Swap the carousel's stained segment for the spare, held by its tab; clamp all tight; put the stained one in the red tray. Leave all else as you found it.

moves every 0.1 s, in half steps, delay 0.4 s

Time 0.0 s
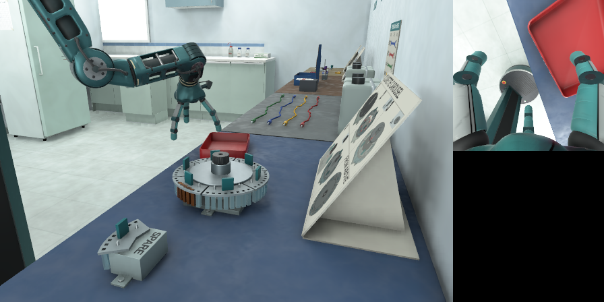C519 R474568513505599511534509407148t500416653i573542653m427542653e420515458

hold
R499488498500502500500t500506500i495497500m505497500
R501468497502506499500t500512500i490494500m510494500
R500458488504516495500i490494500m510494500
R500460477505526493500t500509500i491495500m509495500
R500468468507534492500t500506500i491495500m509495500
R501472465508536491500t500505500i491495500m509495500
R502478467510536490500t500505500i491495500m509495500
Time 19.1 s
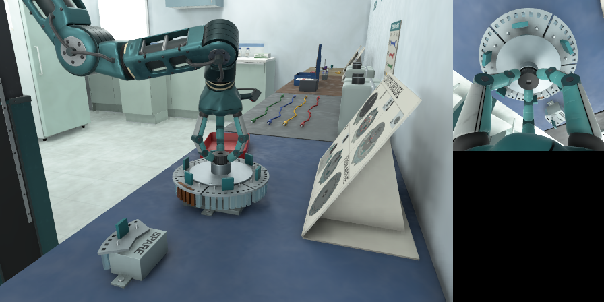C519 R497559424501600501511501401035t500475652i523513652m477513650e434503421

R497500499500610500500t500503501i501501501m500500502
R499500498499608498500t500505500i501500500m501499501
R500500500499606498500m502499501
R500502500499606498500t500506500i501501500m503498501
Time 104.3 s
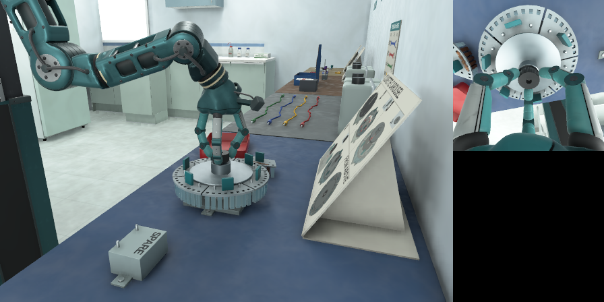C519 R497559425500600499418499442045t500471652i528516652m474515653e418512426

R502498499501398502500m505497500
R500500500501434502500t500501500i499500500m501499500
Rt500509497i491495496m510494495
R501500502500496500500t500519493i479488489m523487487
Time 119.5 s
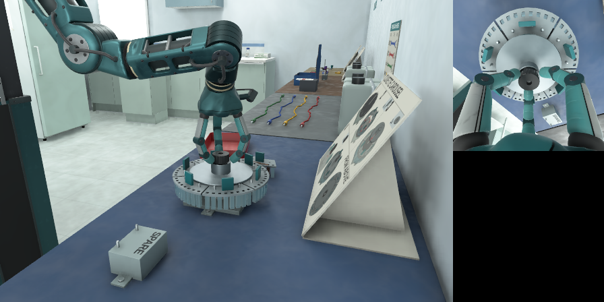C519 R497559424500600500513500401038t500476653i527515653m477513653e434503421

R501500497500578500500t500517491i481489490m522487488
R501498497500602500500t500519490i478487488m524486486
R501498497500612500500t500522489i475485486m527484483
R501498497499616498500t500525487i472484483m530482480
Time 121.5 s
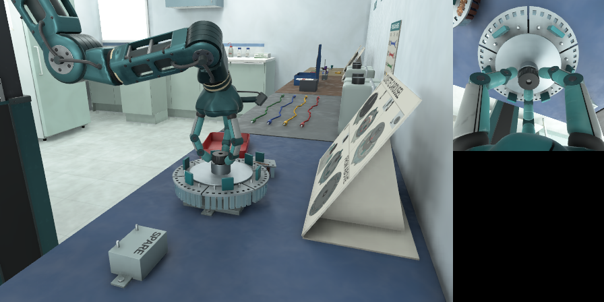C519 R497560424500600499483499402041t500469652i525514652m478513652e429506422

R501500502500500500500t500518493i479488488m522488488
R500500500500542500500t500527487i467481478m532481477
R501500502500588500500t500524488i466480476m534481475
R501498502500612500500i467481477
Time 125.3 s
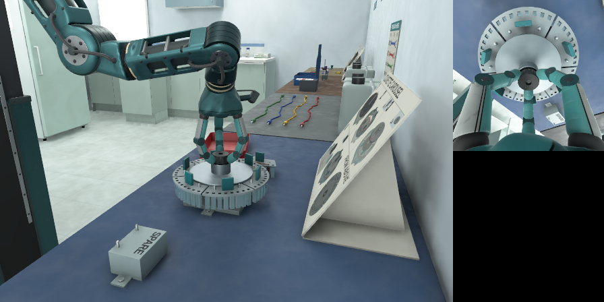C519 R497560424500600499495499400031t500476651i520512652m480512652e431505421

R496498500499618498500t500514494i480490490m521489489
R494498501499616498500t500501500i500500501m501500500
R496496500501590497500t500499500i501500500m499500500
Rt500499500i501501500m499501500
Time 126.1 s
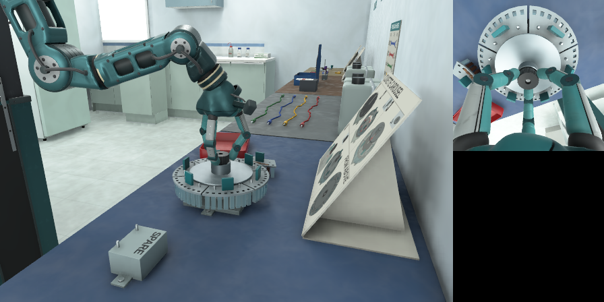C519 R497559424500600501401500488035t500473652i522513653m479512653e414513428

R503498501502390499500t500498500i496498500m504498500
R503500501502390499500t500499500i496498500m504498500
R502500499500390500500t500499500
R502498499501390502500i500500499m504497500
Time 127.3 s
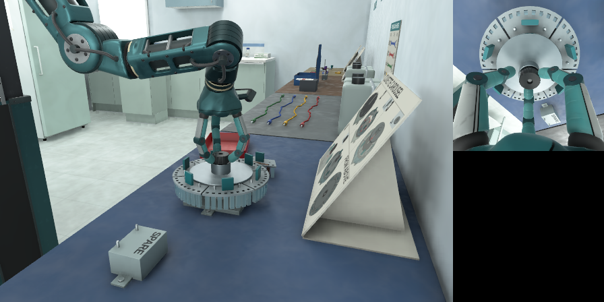C519 R496559424500600500517500401037t500470651i524514652m481511652e435503421

R500498500499616498500m533481475
R500498500499616498500
R499498498499616498500t500509496i482490491m518490490
R497498499500616500500t500501500i500500501m501500500
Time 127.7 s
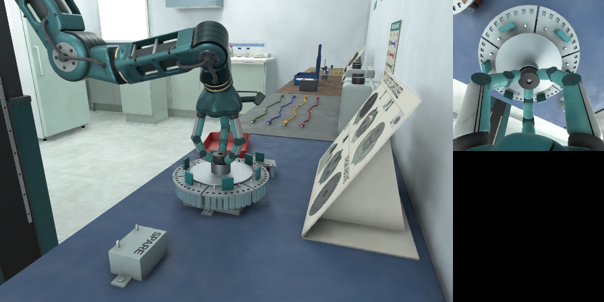C519 R497560424499600500458500409030t500476649i522513651m482511651e425509423

R499498498499590498500t500499500i501500500m499500500
Rt500499500i501501500m499501500
R496500498498486501500t500498499i501501499m499501499
R497500499498434501500i502501499m499501499
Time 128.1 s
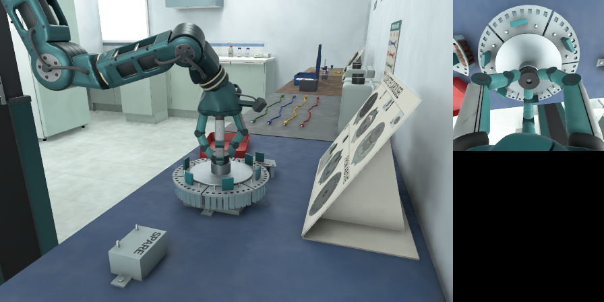C519 R497559424499600500405500469032t500475649i522513651m481511652e416513427

R499500498500402500500t500499500i502501500
R500500500500390500500
R500500500501390502500t500493503i499499501m502499501
R500500500501390502500t500493503i498499501
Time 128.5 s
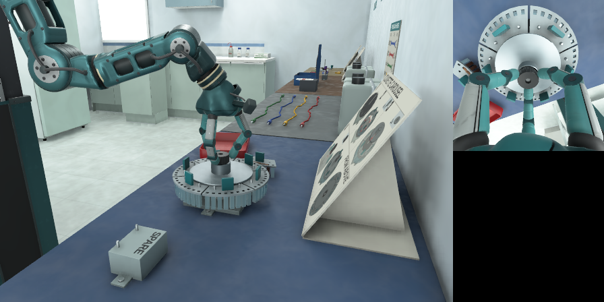C519 R497559424500600499405500468037t500472649i524514651m479512652e415513427

R502500499503390501500
R502500499502390499500i497498500m504498500
R503498501502414499500i501500500m504498500
R501498502501454502500t500506499i492496497m508496497
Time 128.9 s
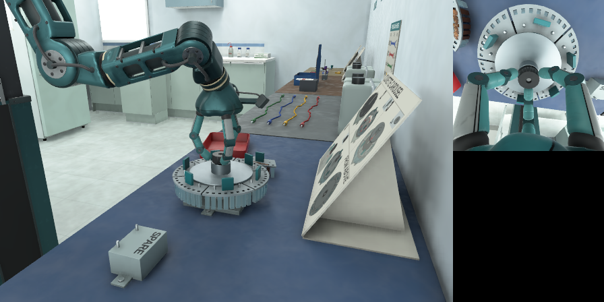C519 R496559424500600499455499411041t500467651i525514652m479512652e424509423

Rt500518494i479488489m521488487
Rt500528488i467481479m533481476
Rt500524488i465480476m534480473
Rt500518491m533481475
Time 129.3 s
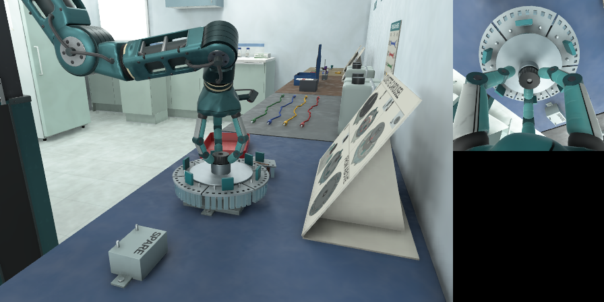C519 R496559424500600501512501401041t500466652i525514652m480512653e434504421

R501498502499522498500
R501498502499560498500m533481475
R501498502500592500500
R501498502500610500500
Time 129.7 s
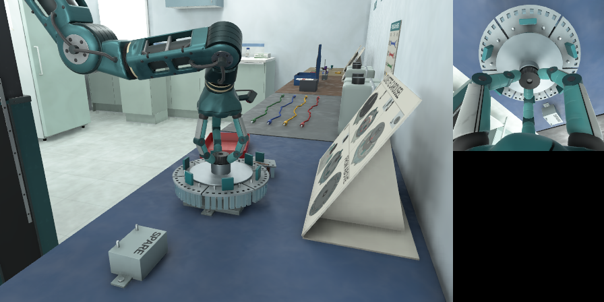C519 R496560424500600500513500401030t500477649i523513651m482510652e434503421

R501498502499616498500
R501498502499616498500
R501498502500616500500t500509496i481489491m519490490
R500498500500616500500t500501500i499500500m500500501
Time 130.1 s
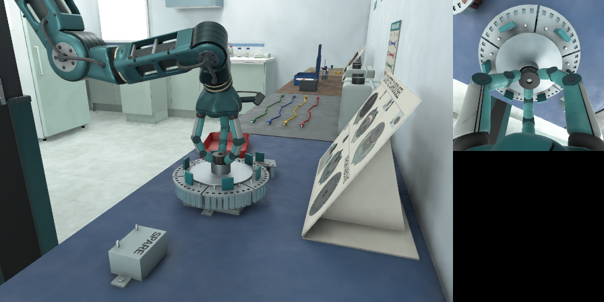C519 R497560424499600500458500409030t500477649i522513651m482510652e425508423

R500498500499590498500t500499500i501500500m499500500
Rt500499500i501501500m499501500
R497500499500484500500t500498500i501501500m499501499
R497500499500432500500t500498500i502501500m499501499
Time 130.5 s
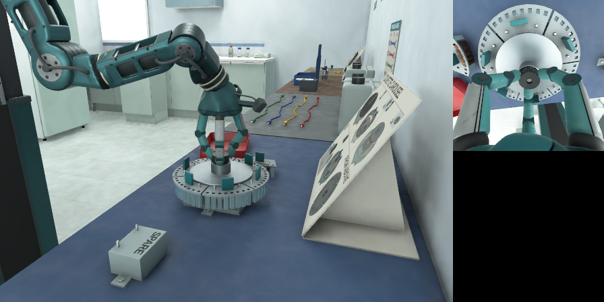C519 R497560425499600500405499470032t500476649i523513652m481511652e416513428

R499500498500402500500t500497499m498501499
R500500500500392500500
R502500499500390500500t500493503i497498501m503498501
R502500499501388502500t500493504m502499501
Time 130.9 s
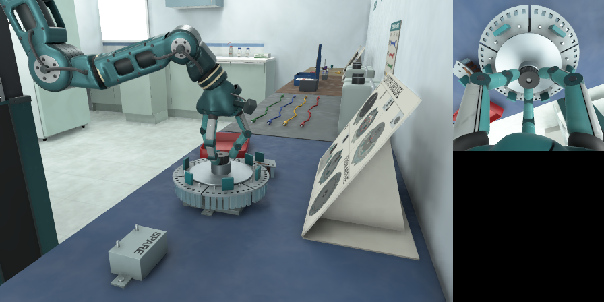C519 R497559425500600500405500468037t500473650i525514652m479512652e416513427

R502500499501390502500t500494503i496498500m503498501
R502500499503390501500i495497500m499501500
R502500499503410501500t500511497i486492494m514492493
R501498502501450502500t500523492i473484484m527484483
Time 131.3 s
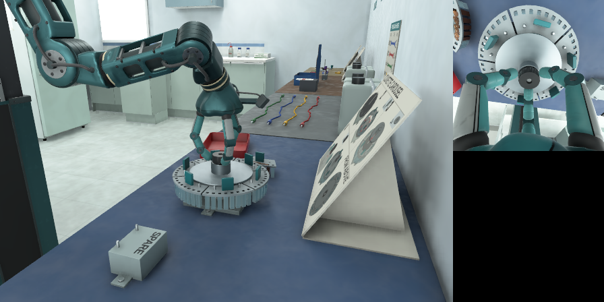C519 R497560424500600499455499411041t500467652i525514653m479512653e425509423

R499500503499480503500t500530487i465480474m537479473
R500498504500490500500t500521490
R500498504500506500500
R499498503500530500500t500519491i466481476
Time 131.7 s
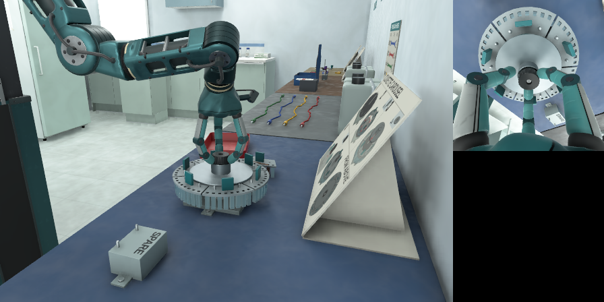C519 R497560424500600500513500401033t500474650i522512652m480511652e434503421

R499498503500554500500
R499498503500568500500
R499498503500574500500
R499498503500576500500
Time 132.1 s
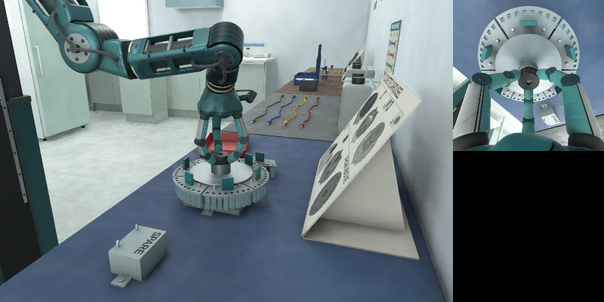C519 R497560424500600500509500400031t500476649i521512652m481511652e434504421

R499498503499578498500
R499498503499578498500
R501498502499562498500
R501498502500532500500
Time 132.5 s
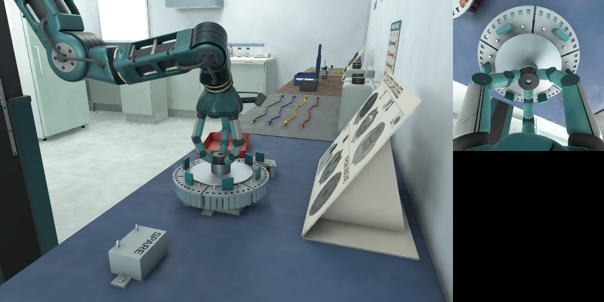C519 R497560424500600500461500408031t500476649i521512652m481511652e426508422

hold
hold
R501498502499526498500
R501498502499550498500
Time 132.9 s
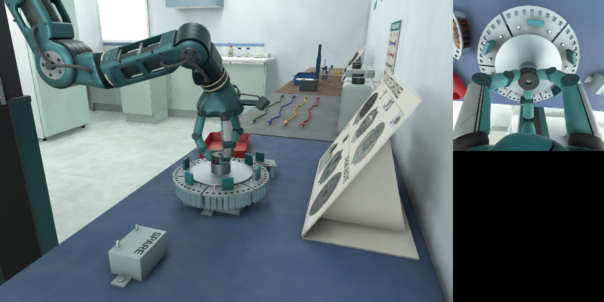C519 R497560424500600500428500431031t500476649i521512652m481511652e420511425

R501498502500562500500
R500498500500562500500
R500498500500562500500
R500498500499558498500i466482477m535481474
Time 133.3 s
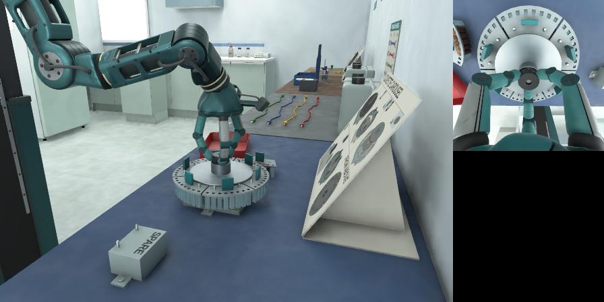C519 R497560424500600500417500444031t500476649i521512652m481511652e418512426

R500498500499538498500i466482477m535481474
Ri466482477m535481474
Ri466482476m535481474
Ri466482477m536481474
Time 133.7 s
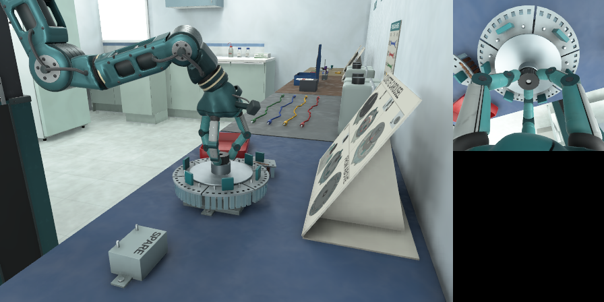C519 R497560424500600500401500484030t500476649i521512652m481511652e415513428

Rt500514493i473486484m528485482
R500498500500498500500t500505498i490495496m511495495
R500498500500496500500t500499500i501500500m499500500
R500498500500494500500t500499500
R498498501500486500500t500498500i501501500m499501500
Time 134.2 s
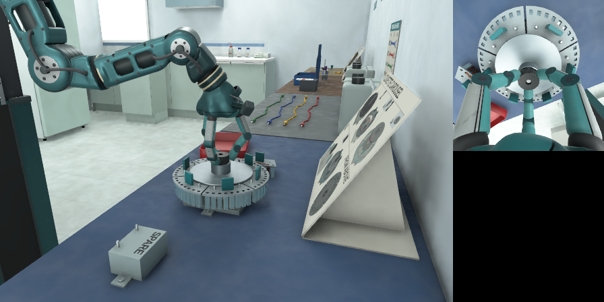C519 R497560424500600500401500490031t500476649i521512652m481511652e414513429

R498500501500456500500t500498500i501501500m499501500
R500500500500424500500t500496500i503501499m497502499
R500500500500406500500
R502500499500402500500t500497503i501500500m503498500
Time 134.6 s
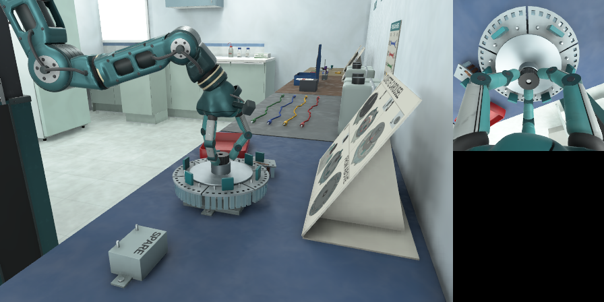C519 R497560424500600500401500484036t500473650i523513652m479512653e415513428

R502500499500402500500t500499503i501501501m503498501
R502500499501408502500t500500502i501501501
R500500500501438502500t500504500m499500500
R500500500500470500500t500505500
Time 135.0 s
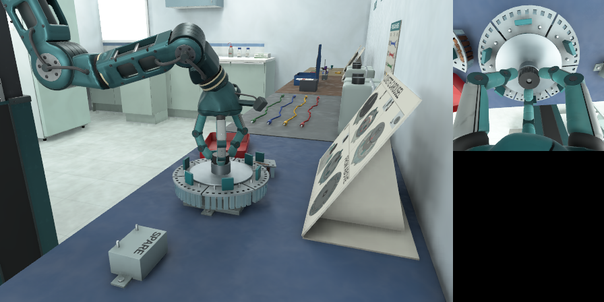C519 R497560424500600499428500431042t500469650i526515652m477513652e420511425

R499500498500488500500t500505500
R499500498500492500500t500505500
R501500497500494500500t500505500
R500500500500500500500t500505500
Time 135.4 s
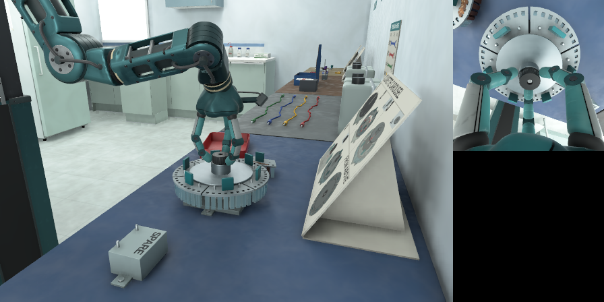C519 R497560425500600500467500406040t500472652i526515653m478513653e427508423

R500500500500540500500t500510496i486492495m513492494
R499500498500580500500t500519490i475485487m525486486
R499500498500592500500t500526485i468481480m532481478
R499498498500584500500t500527484i469482479m532482478
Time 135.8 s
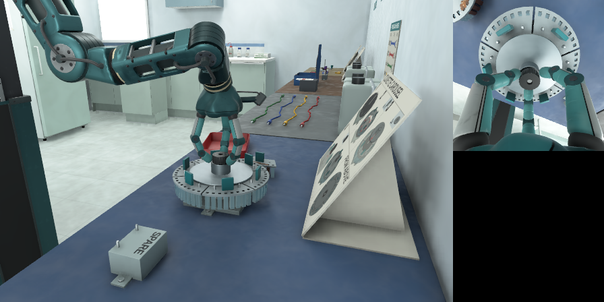C519 R497560424501600500470500404037t500476653i526515653m477513653e427508422

R499498498500578500500t500527484i468481478m532481477
R499498498500576500500i468481479
R499498498499578498500
R497498499499574498500
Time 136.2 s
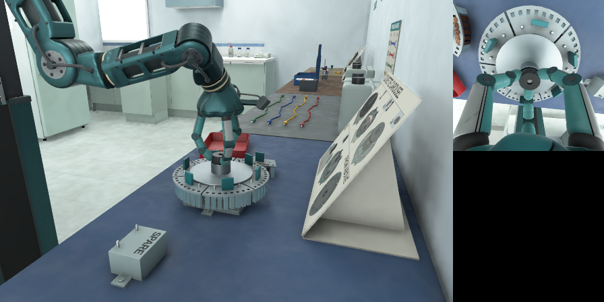C519 R497560425500600500424500435030t500478652i523513651m481511651e419511425

R497498499499550498500
R496498498
Rt500524486i466480477
hold
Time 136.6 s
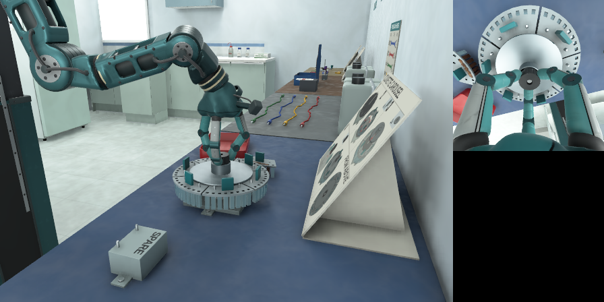C519 R498560425501600500402501480031t500479651i523513651m481511651e415513428

Rt500518491i473484485m525485485
R494498497500508500500t500507497i490494496m509494496
R493498495501510502500t500499500i500500501m499500500
Ri501500500
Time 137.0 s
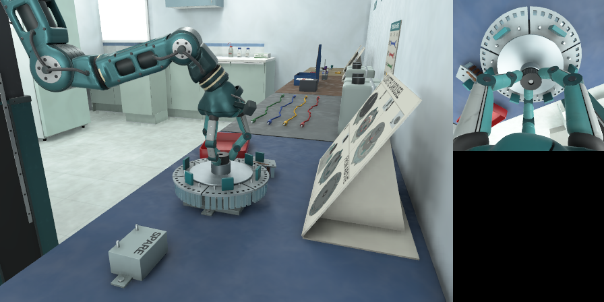C519 R498560425501600500401501488030t500480651i524514652m481511651e415513429

Rt500500499i501501500m498501500
R497500495498500501500t500500499i502501500m498501500
R496498498498498501500t500503499i499500500m501500500
R496480500499496498500t500504499i498499500
